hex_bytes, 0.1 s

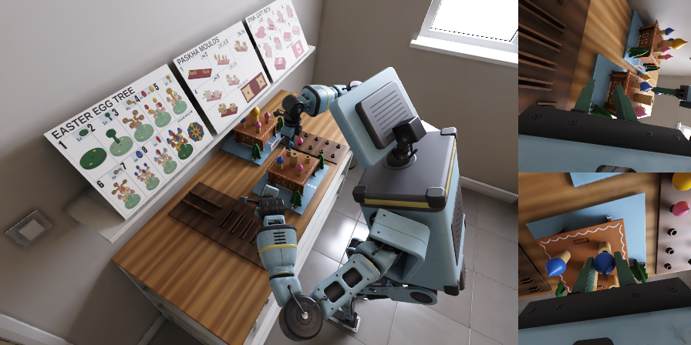R 130 839 945, 1 100 0, 51 0 86, 33. L 1 836 644, -14 66 74, 37 -66 65, 33. Base. Camera 1858, -1 74 68, 100 1 0

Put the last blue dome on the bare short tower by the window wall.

8017FF827800800800BD5800800800800800800B42800800800
